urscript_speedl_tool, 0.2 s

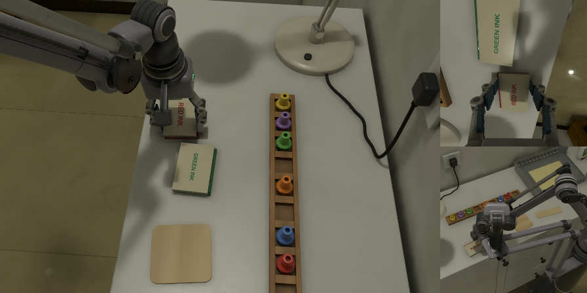R -63 646 474, 9 100 0, -100 9 1, 62. Camera 669, 1 84 55, 100 -2 0

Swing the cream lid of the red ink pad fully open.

speedl(in_tool([-0.002, 0.008, -0.003, -0.10, 0.00, 0.00]), a=5)
rq_move(130)
